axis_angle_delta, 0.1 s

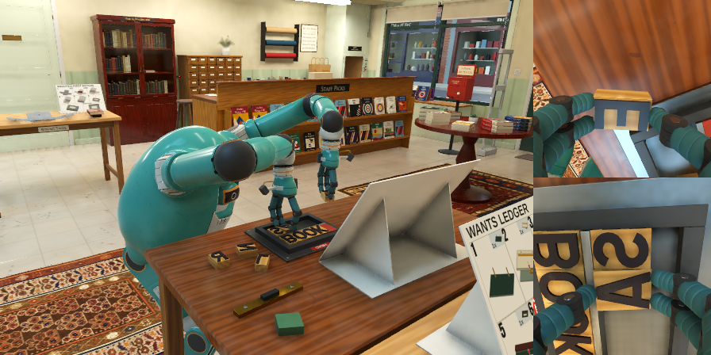R 394 -127 41, 12 -10 -99, -80 58 -16, 47, tips 0 -31 145, 12 33 147, -12 33 147. L 479 71 90, 1 -1 -100, 47 -88 1, 45, tips 0 31 145, 12 -31 146, -12 -31 146. Base. Camera 675 -1169 529, -30 90 -30, 95 32 2

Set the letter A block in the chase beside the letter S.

right position: 0.3 -0.2 0.2; rotation: -0.47 -0.88 0.01 0.1; gripper: 5.2; thumb: 0.0 -0.4 0.0; index: 0.0 0.3 0.0; middle: 0.0 0.3 0.0
left position: 0.0 0.0 0.0; gripper: 3.0; thumb: 0.0 -1.6 -0.5; index: 0.0 1.4 -0.3; middle: 0.0 1.4 -0.3
base: 0.0 0.0 0.0
